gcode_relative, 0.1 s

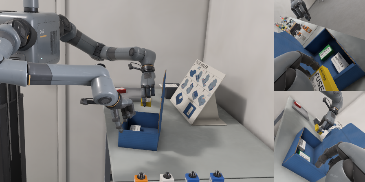R 529 -234 148, 21 22 -95, 17 95 26, 32, tips 16 13 123, 26 79 125, 6 44 75, -13 40 67. L 560 143 130, 14 3 -99, -14 99 1, 49, tips 16 -2 124, 28 -90 125, 6 -45 64, -13 -42 57. Base. Camera 757 -1373 600, -16 95 -27, 98 18 5

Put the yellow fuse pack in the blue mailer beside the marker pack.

T1 G91 G1 X0.0 Y0.0 Z0.0 A0.0 B0.0 C0.0 S31.9
T2 G91 G1 X0.4 Y-26.5 Z-2.7 A0.0 B0.0 C-0.3 S33.9
